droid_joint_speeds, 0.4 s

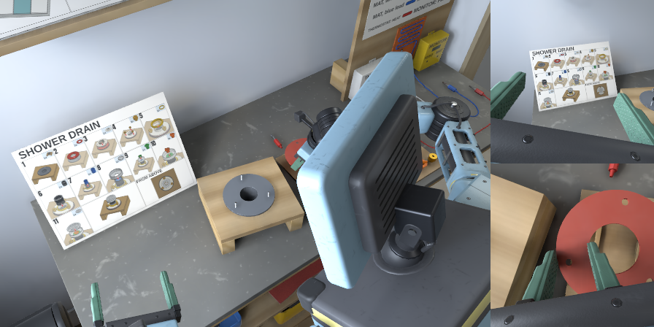R joints 113 53 -83 114 -108 79 49, 544 -234 932, 37 8 -93, 21 -98 0, 38. L joints 35 47 47 143 -102 71 -7, 414 373 1180, 93 -36 -7, -36 -88 -29, 110. Torso joints 389. Base. Camera 18 448 1910, 49 -43 -76, -67 -74 -1

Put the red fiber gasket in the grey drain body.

[0.26, -0.53, 0.03, -0.16, 0.11, 0.31, 0.46, 1.00, -0.01, -0.02, 0.00, 0.00, -0.01, 0.00, -0.01, 0.00, 0.004, 0.000, 0.000, 0.000]
